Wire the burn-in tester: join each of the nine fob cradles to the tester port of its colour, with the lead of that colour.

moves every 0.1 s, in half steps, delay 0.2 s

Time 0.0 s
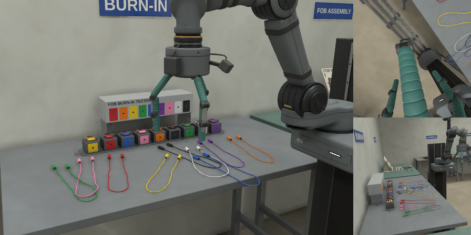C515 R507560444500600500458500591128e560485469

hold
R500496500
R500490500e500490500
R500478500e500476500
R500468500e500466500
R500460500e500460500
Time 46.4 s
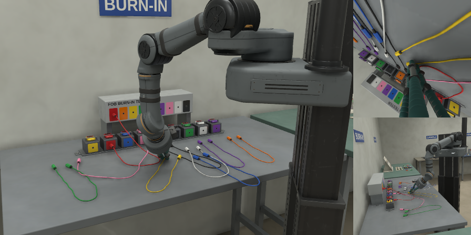C515 R491626569514568572487573433008e486517509

R502480498
R500478500
hold
R500496502
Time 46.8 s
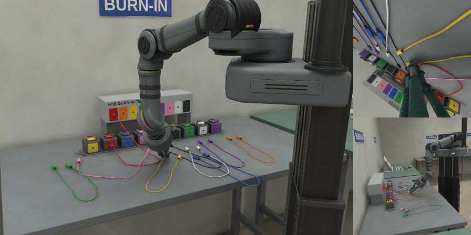C515 R491623568514570571487572432008e486514509

hold
hold
hold
hold
hold
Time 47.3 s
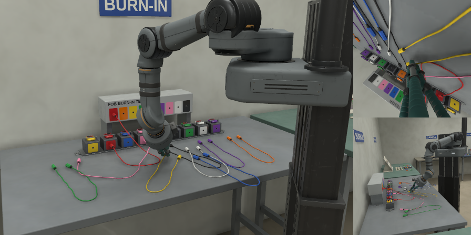C515 R491622568514569571487572432008e486513509

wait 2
R493480497
R485458494500496500500
R466440490500490500500
R445438487500482500500
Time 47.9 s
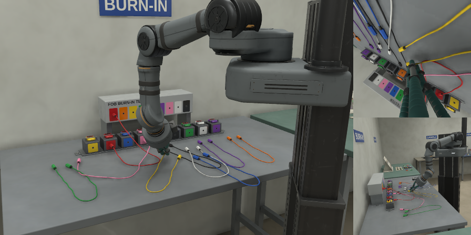C515 R490619568513569571487572432008e486511509

R420452483500476500500
R404470482500472500500
R395484479500466500500
R395490479500464500500
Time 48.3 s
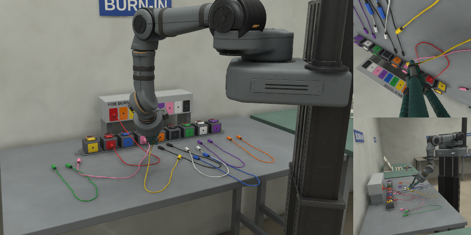C515 R477608564503570572497572430008e483499505

R395492481500462500500
R395494481498462502500
R393494482498462502500
R396498485500464502500
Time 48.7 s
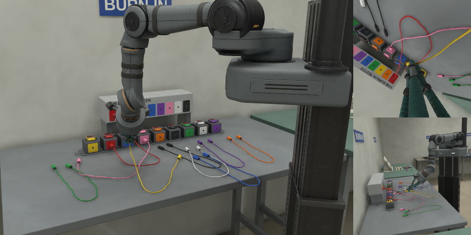C515 R454605560485569570516572432008e478498499

R404512498500468500500
R415530515498472500500
R435550535498476502500
R454562549498480502500
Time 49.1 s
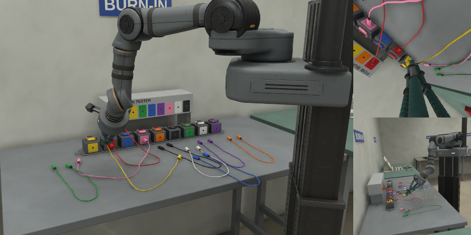C515 R433607559469569565532572438008e474499498

R471554546
R483538533
R494520515
hold
